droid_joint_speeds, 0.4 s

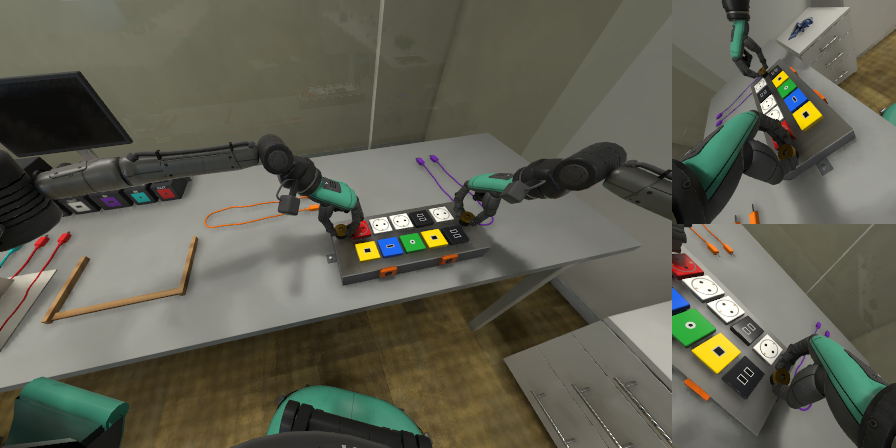R joints 78 60 -74 101 76 -52 6, 562 -199 871, -1 0 -100, 82 57 0, 19, tips 14 30 124, 24 62 125, 10 66 125, -10 43 56, -22 41 51. L joints 92 55 -93 111 95 -48 -19, 471 86 870, -1 0 -100, -34 94 0, 18, tips 21 -31 124, 25 -62 125, 10 -65 125, -10 -43 56, -22 -42 51. Torso joints 216. Base. Head 12 40. Camera 150 17 1263, 64 16 -75, 20 -98 -3

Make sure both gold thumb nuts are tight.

[0.07, 0.00, -0.10, 0.10, -0.31, -0.06, 0.55, 0.94, 0.000, -0.060, 0.039, 0.004, 0.035, 0.016, 0.002, 0.030, 0.016, 0.000, 0.000, 0.000, 0.002, 0.003, -0.003, 0.00, -0.08, 0.01, -0.15, 0.31, -0.12, -0.51, 0.98, -0.015, 0.040, 0.031, 0.004, -0.022, 0.013, 0.001, -0.018, 0.012, 0.000, 0.000, 0.000, 0.000, 0.000, 0.000, 0.000, 0.000, 0.000, 0.000, 0.00, 0.00]
